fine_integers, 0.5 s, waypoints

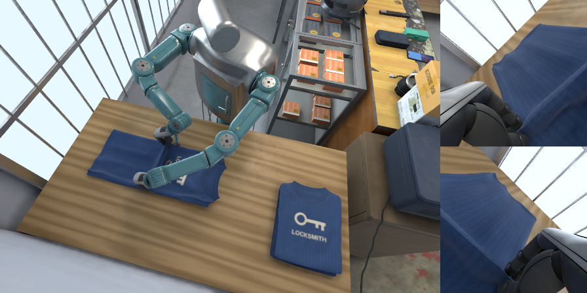R 487 -23 47, -1 2 -100, 49 -87 -2, 4, tips 15 30 124, 21 48 125, 4 49 126. L 684 87 46, -1 2 -100, -48 87 2, 1, tips 14 -33 124, 21 -49 125, 3 -49 125. Base. Camera 749 537 1045, -38 -31 -87, -68 73 4
48709,-2290,4680,-30242,-7852,61,352,1483,2985,12431,2141,4777,12482,423,4897,12562,68380,8680,4626,7846,-30350,-371,148,1443,-3285,12440,2135,-4919,12531,297,-4949,12547,0,0,0

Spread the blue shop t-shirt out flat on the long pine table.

47102,406,9046,-29611,-7832,301,0,1987,7124,10406,1694,2196,10921,530,3432,11696,66758,11581,9103,7955,-30153,-1204,0,2054,-7449,10334,1746,-2200,10976,537,-3575,11767,5,7,-3
